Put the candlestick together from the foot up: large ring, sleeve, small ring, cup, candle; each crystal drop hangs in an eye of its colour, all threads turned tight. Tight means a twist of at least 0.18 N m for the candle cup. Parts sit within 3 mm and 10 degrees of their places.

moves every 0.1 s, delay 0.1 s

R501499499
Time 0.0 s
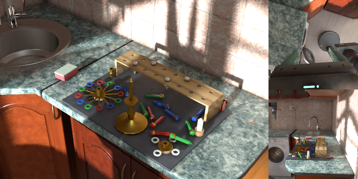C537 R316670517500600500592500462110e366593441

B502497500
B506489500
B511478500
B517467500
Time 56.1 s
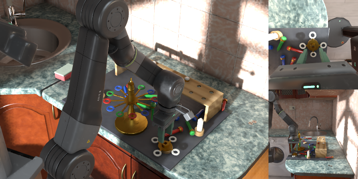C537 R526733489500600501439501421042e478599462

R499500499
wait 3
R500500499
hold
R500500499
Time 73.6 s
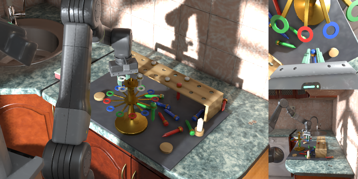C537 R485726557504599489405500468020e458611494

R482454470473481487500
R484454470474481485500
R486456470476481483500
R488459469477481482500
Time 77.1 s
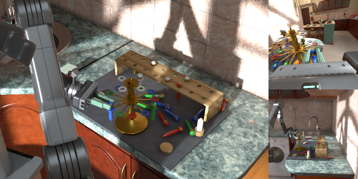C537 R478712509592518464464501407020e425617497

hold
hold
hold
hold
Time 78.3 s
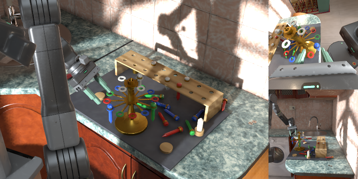C537 R471707520554581479440520423053e441597466

R500497541533516535500
R501495541534515532500
R502493541535515528500
R503491542535515524500
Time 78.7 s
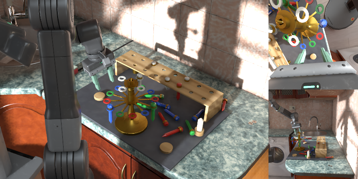C537 R471705538508598519415517450053e450593454

R504490542534516520500
R506490541533517517500
R508490540531518513500
R510489539529519509500
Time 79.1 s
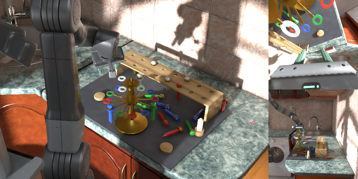C537 R475699559497573568402510485053e453593453

R510490537526520506500
R511491535523520504500
R509492531518518502500
R507493526515516500500
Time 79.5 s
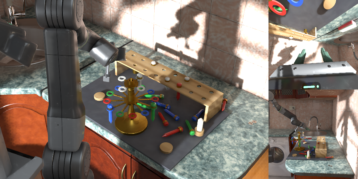C537 R479695572514551585401505513053e453596462

R508493524513516499500
R509491527513517499500
R511490530513519498500
R510491526512518498500
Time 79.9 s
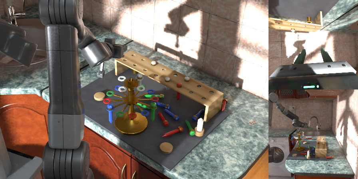C537 R483691584538533587408502539053e451600474

R509493519509516498500
R505495509505510499500
hold
hold
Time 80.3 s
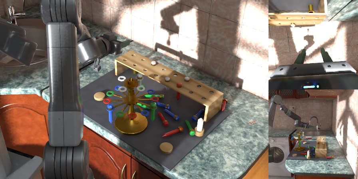C537 R486690590552525582415500553053e449603480

hold
hold
hold
R497499512
R495501524
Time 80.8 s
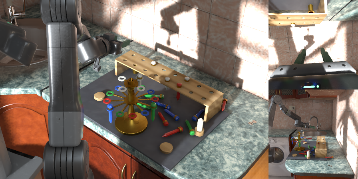C537 R485690592551525582415500553053e449604482

R495514521501500500500
R496528510
R499539499
R502545492
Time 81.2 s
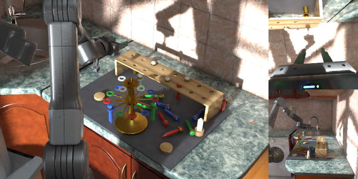C537 R484701598551525582415499553053e448610493

R503548489
R502548488500500499500
R502548488
R503547490
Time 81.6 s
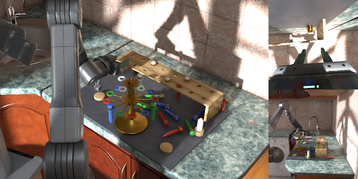C537 R485725593551524582415500553053e446622507

R506543496501500500500
R509535503
R512521512
R515508519
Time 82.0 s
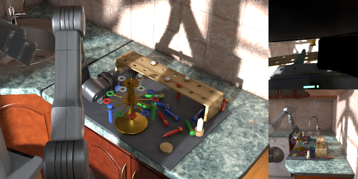C537 R488737595551523583415500553053e447634518

R516501523
R515501522
R513500519
R510500515
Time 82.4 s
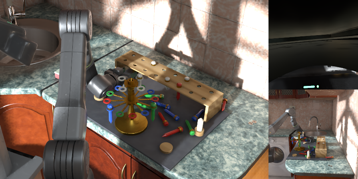C537 R495738605551523583415500553053e452638521

R505500508
hold
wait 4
R500498498
hold
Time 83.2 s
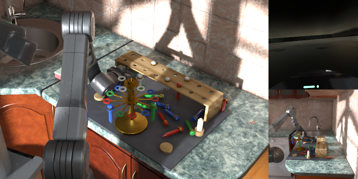C537 R496739607551524583415500553053e453639521

hold
hold
R505500506
R509501512499500500500
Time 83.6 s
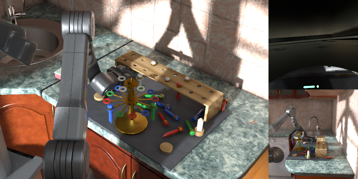C537 R496738608551524583415500553053e453639522

R510501513
R508500511
R505500507
hold
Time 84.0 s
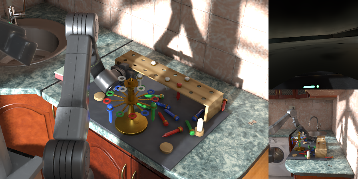C537 R500739613551524582415500553053e456642523

R501499500
R501498499500500500460
R500499499500500500460
R500499499500500500460
hold
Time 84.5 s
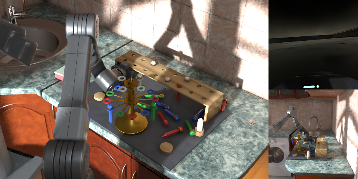C537 R500739614551525582415500553053e456642523

hold
R500499499500500500463
R500499498
R496497492
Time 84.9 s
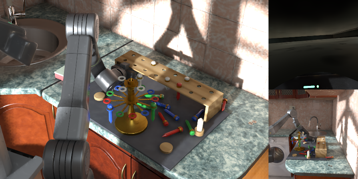C537 R500739614551525582415501553036e456642523

R492495486
R489494481
R488496479
R487497478
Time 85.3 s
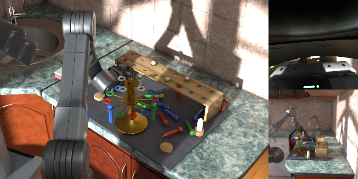C537 R496737606551525582415500553036e453638520

R487498477
R487498477
R487498478
R487498478
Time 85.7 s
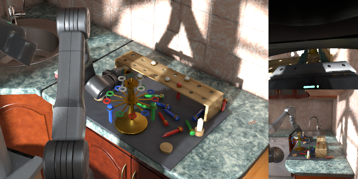C537 R490737597551525582415501553036e449634518

R488494478501501500500
R493482480501504500500
R501470485500508500500
R511459492500512500500
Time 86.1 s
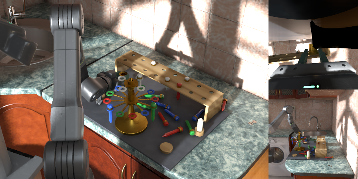C537 R487730589556524579418500558036e445627512

R521456499500515500500
R532461504500515500500
R538469506500514500500
R533485504500511500500
